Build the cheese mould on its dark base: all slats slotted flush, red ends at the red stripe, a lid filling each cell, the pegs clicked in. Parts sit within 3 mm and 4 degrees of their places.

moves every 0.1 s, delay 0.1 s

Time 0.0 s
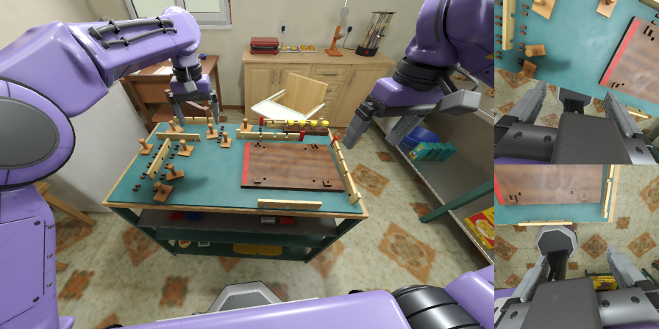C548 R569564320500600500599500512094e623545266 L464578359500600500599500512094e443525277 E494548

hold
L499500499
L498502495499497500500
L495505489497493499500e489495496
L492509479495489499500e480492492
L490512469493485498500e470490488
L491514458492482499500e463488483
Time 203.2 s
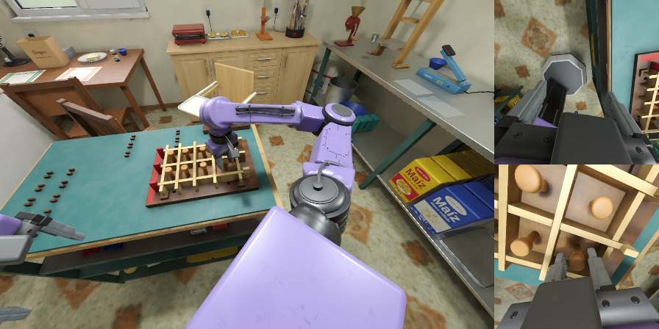C551 R481622343500600501575500566037e564578349 L422583256500600500514500599094e419518172 E448552

R487462531500498500500e478500508
R480472547500497500500e472503510
R476483558500496500500e470504510
R473492564500495500500
R472497567500495500500
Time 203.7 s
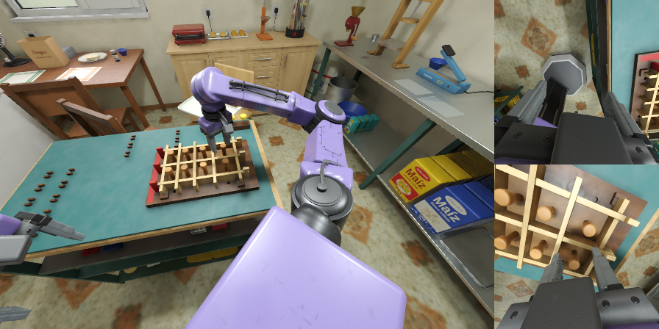C551 R476609355500600500573500568049e556578352 L422583256500600500514500599094e419518172 E448552

R472502568500495500500
R472505568501496500500
R472507569501496501500
R472509569502496501500
R472510568501495500500
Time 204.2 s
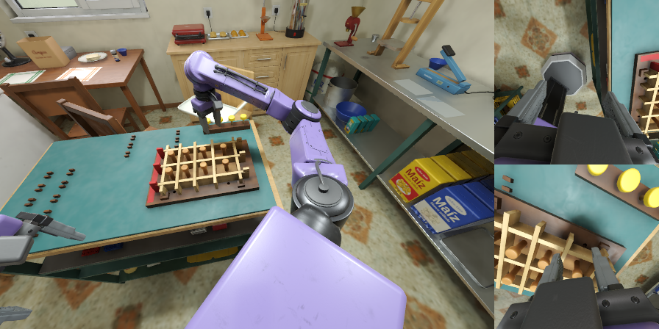C551 R463609384500600499568501573049e536580355 L422583256500600500514500599094e419518172 E448552

R473511566502495500500e437493496
R475511560502496500500
R480510551502497500500
R487507534
R493504519502498500500
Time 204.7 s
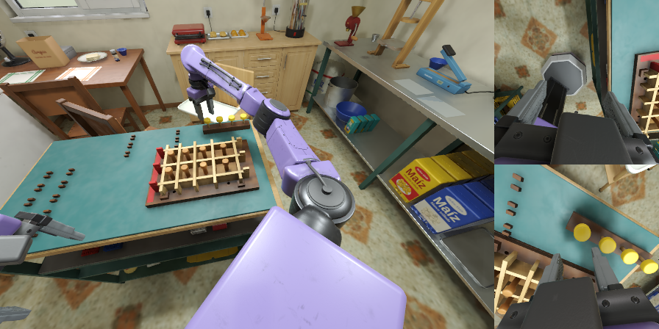C551 R454612405500600499564501576049e516577352 L422583256500600500514500599094e419518172 E448552

hold
hold
hold
hold
R501512501
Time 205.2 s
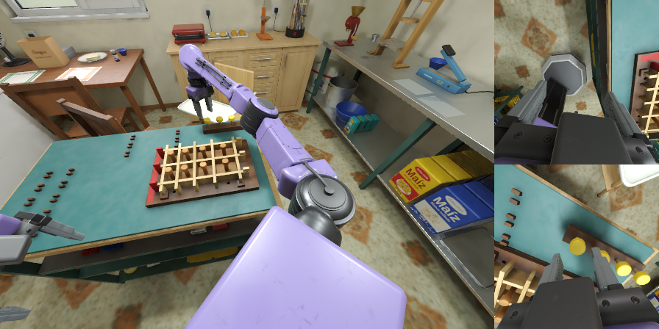C551 R452613410500600500563500578049e509575350 L422583256500600500514500599094e419518172 E448552

R502522502
R502531502
R501531502
R500524501
hold
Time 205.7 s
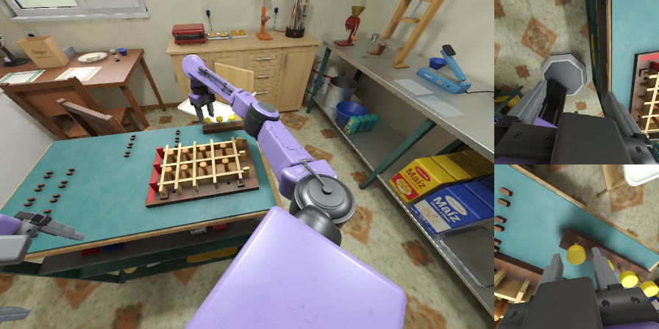C551 R452622410500600501563500578049e510578350 L422583256500600500514500599094e419518172 E448552

hold
R500501499500500500460
R500500500500500500460
R500501500500500500463
hold
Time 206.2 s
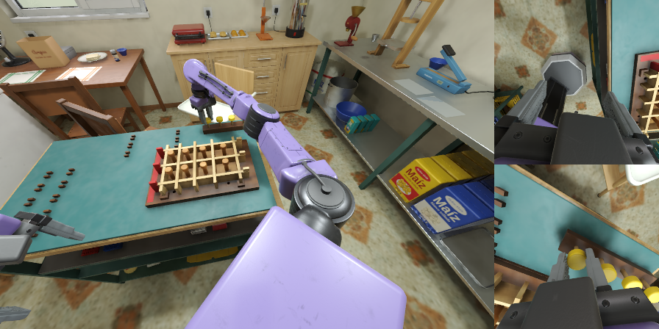C551 R452624410500600501563500578030e511579351 L422583256500600500514500599094e419518172 E448552

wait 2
R500484500
R499466499
R497451494e494480499
R493446486e494480498
R485452473e496487500
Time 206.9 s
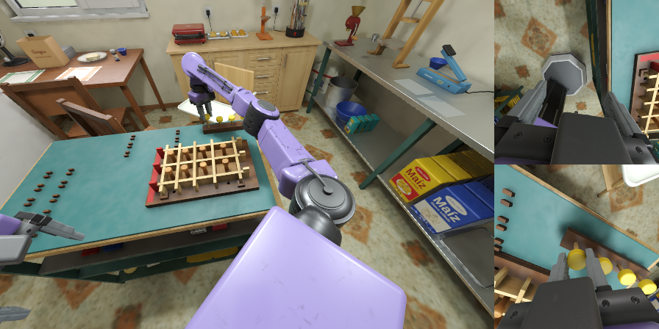C551 R452615410500600501563500577030e510574350 L422583256500600500514500599094e419518172 E448552

R476461461
R469473451
R466482445
R464491441e497499499
R463497439e494503497
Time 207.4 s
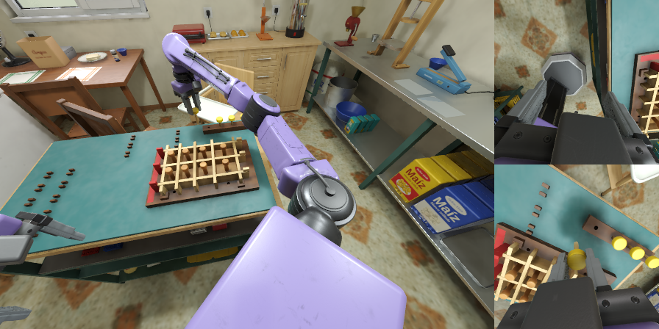C551 R442602394500600501563499578030e510572350 L422583256500600500514500599094e419518172 E448552

R463502439e489504496
R464507440e488505495
R468512447
R474514457
R483512471
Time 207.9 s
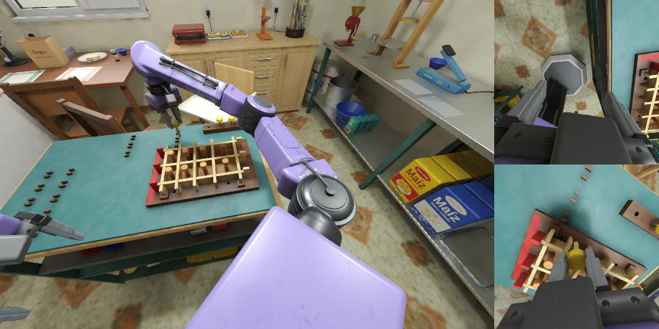C551 R429603372500600501563499578030e506573349 L422583256500600500514500599094e419518172 E448552

hold
hold
hold
hold
hold
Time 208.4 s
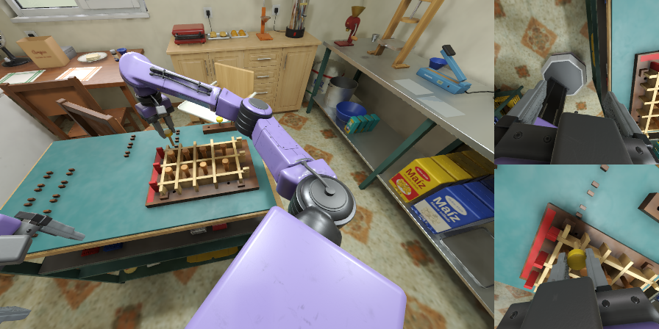C551 R426606366500600500563500577030e505574348 L422583256500600500514500599094e419518172 E448552

R500507501
R500516502
R500528502e502516501
R500535501e502522501
R500533501
R500526500
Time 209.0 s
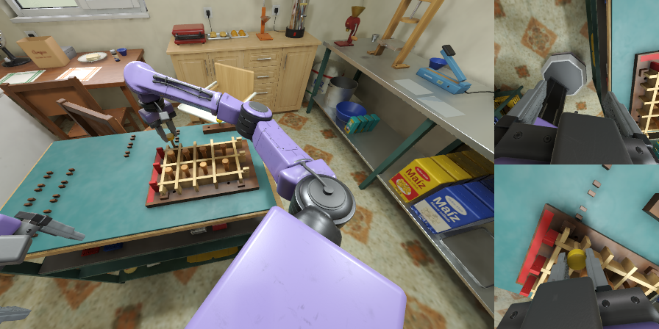C551 R426612367500600501563500578030e505578348 L422583256500600500514500599094e419518172 E448552

R500517500
R500511500
R500507500
hold
hold
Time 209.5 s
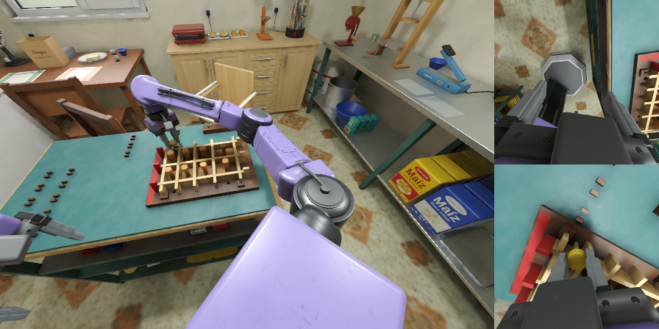C551 R426620367500600501563500578030e506582349 L422583256500600500514500599094e419518172 E448552

hold
R500506500
R500510500
R500513500
R500514500
R500515500
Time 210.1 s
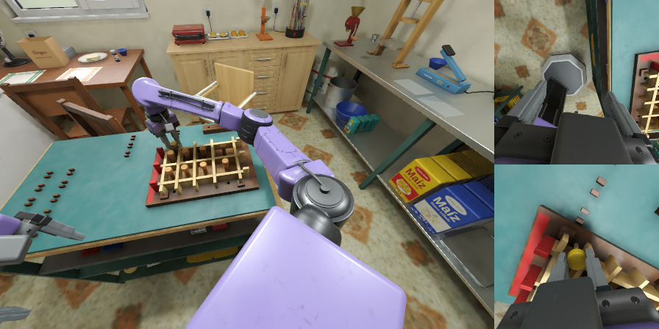C551 R426621367499600501563500578030e506582349 L421583256500600500514500599094e419518173 E448552

R500517500
hold
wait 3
R500508501
R500505501
R500502501
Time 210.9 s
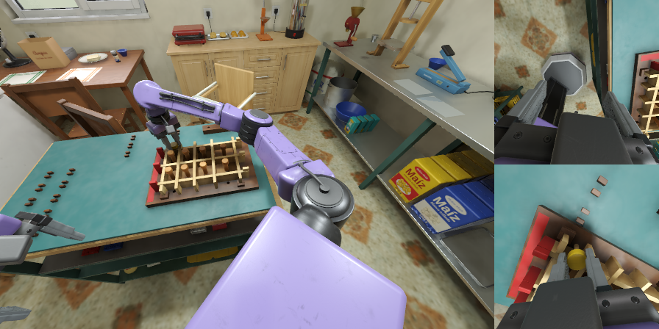C551 R425622367499600501563500578030e506583349 L421583256500600500514500599094e418518173 E448552

R500501501499500499512
R500500501
hold
hold
hold
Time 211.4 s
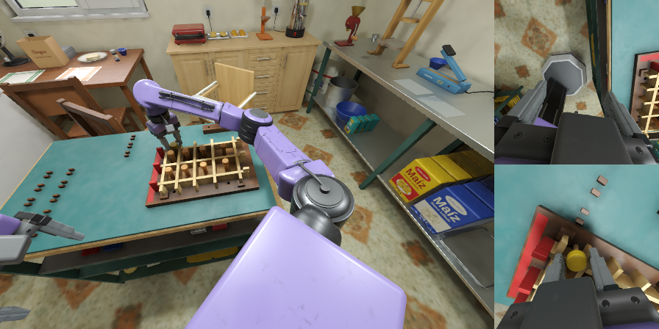C551 R426622367500600500563500578042e507582348 L422582256500600500514500599094e419518172 E448552

hold
hold
R502484502e499496500
R505470506500500500506e501490500
R515462516
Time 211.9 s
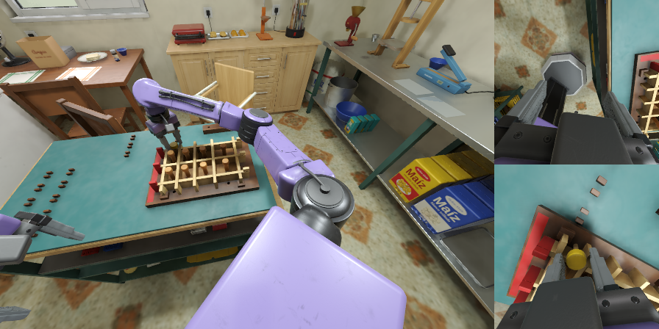C551 R426619367500600500563500578048e507582349 L422583256500600500514500599094e419518172 E448552

R526466528
R537476540
R543485548e526494509
R547493552e527500508
R548498553e527504506
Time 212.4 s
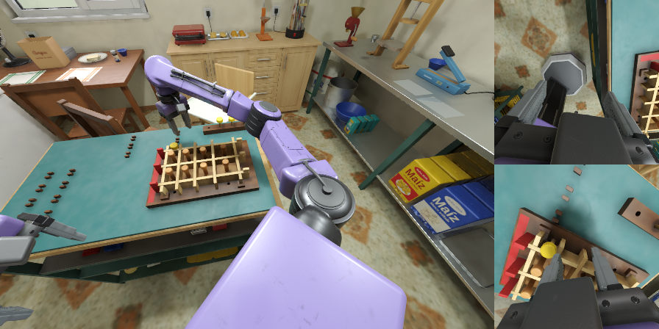C551 R437610380500600500563500578048e512578351 L422583256500600500514500599094e419518172 E448552

R549503553e524503506
R549506554e521503504
R549508553e518504503
R547509552
R543510547
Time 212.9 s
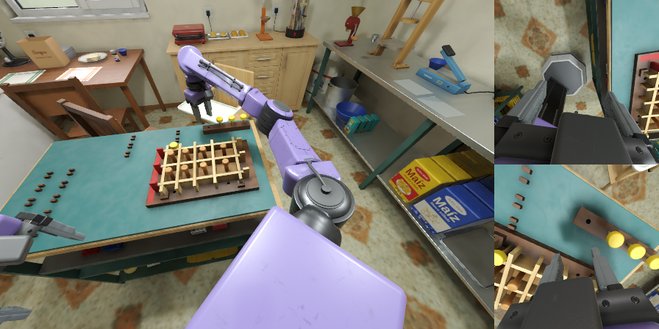C551 R457612402500600500563500578048e522579353 L422583256500600500514500599094e419518172 E448552

R537509540
R525506527
hold
hold
hold
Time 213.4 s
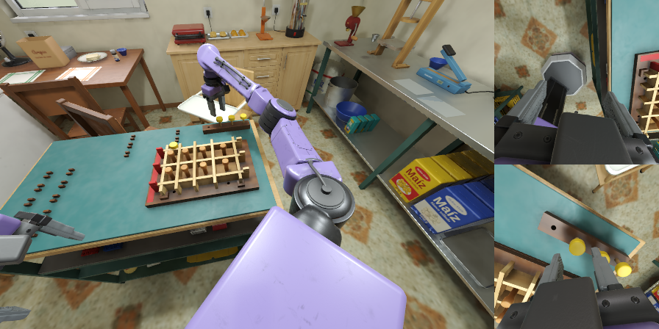C551 R467614413500600500563500578048e523578354 L422582256500600500514500599094e419518172 E448552

hold
hold
R500510500
R500520500
R500529500e504516499
R500531500
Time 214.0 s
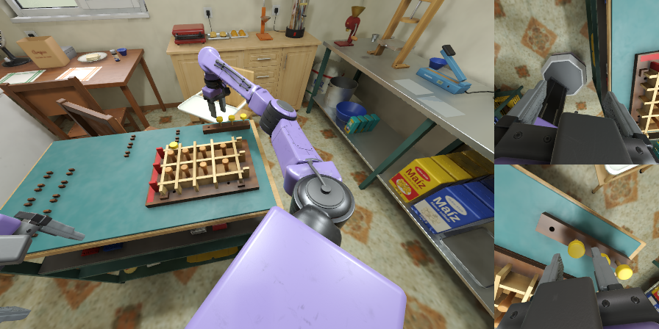C551 R467617413500600500563500578048e523579354 L422583256500600500514500599094e419518172 E448552

R500523500
hold
R500505500
R500501500500501500460
R500501500500501500460
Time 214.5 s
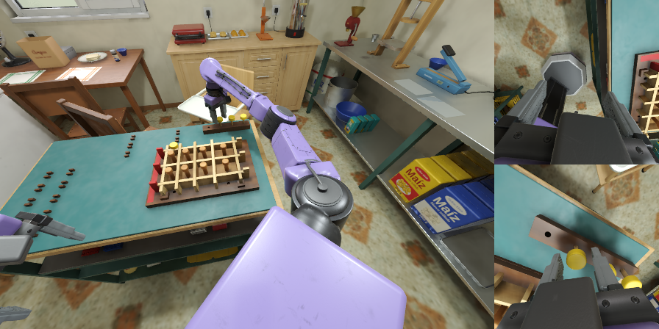C551 R467624413500600500563500578037e524583354 L422583256500600500514500599094e419518172 E448552

R500501500500501500464
hold
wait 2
R500484500
R500468499
R501451495
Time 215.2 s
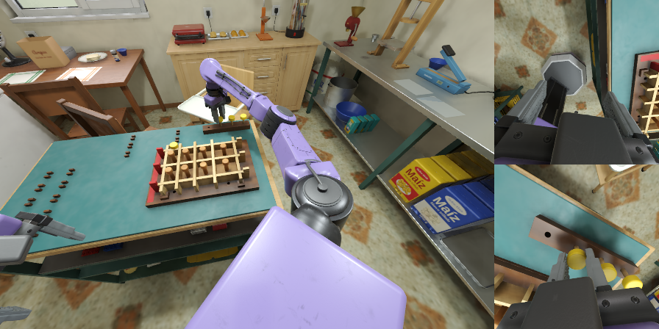C551 R467624413500600500564500577030e524583354 L422583256500600500514500599094e419518172 E448552

R502445488
R505449474
R507458460
R510472446
R512484438499499500500
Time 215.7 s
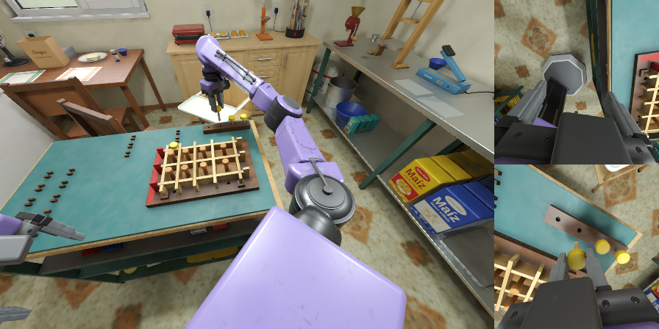C551 R468604406500600501564499577030e532575355 L422583256500600500514500599094e419518172 E448552

R513495433
R512503433
R511511440
R509516451
R506514468
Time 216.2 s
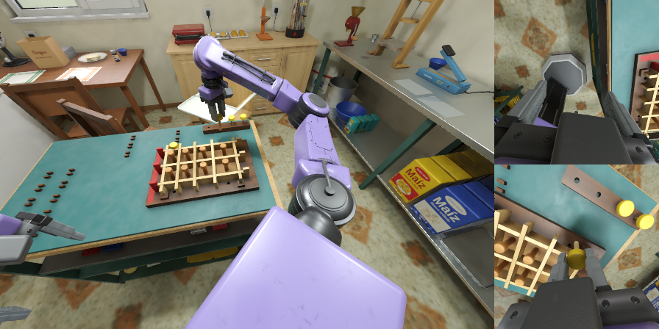C551 R473603382500600502563499577030e549574354 L422583256500600500514500599094e419518172 E448552

hold
R501504493
hold
hold
hold
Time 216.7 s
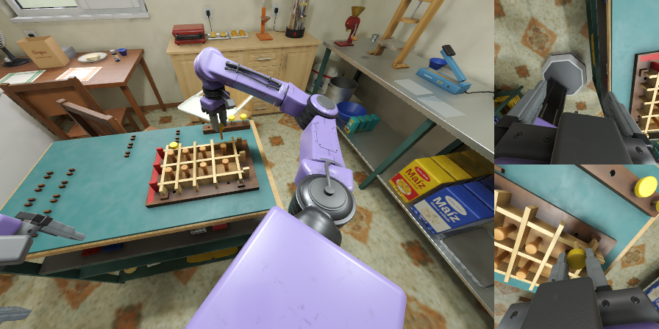C551 R474606376500600500563500577030e551574353 L422583256500600500514500599094e419518172 E448552

R501507500
R501516501
R501527501e505511499 Le500500499
R500534500
R500532500
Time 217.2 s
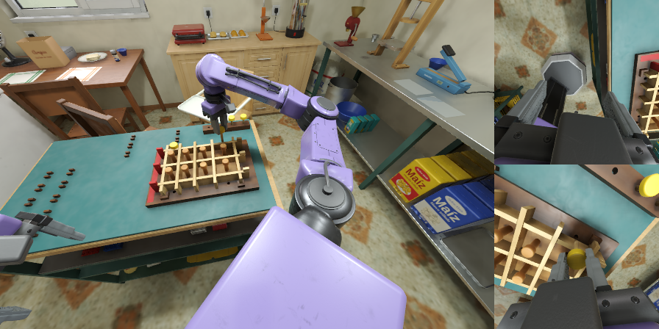C551 R474611376500600500563500577030e552576353 L422583256500600500514500599094e419518172 E448552

R500526500
R500517500
R501512500
hold
R500504500
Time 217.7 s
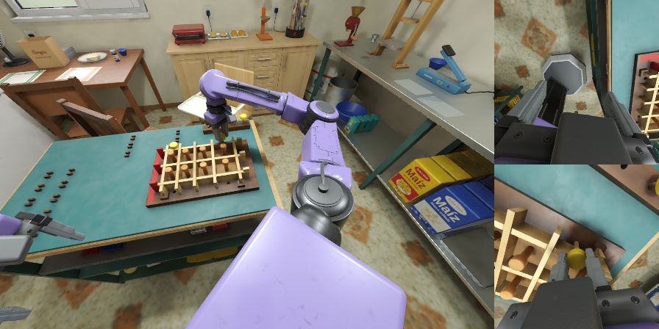C551 R474620376500600500563500577030e553579352 L422583256500600500514500599094e419518172 E448552

hold
hold
R500505500
R500509500
R500512500
R500514500
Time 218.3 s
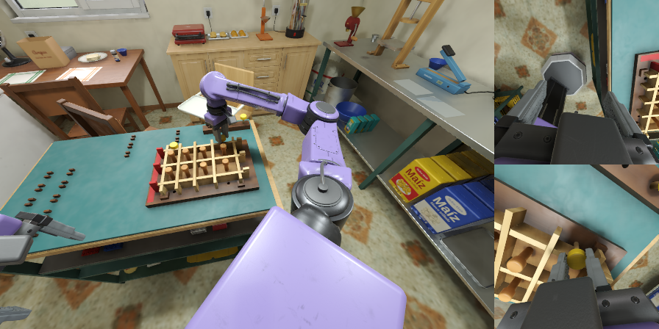C551 R474621376500600501563500577030e554579353 L422583256500600500514500599094e419518173 E448552

R500515500
R500516500
hold
R500512501
hold
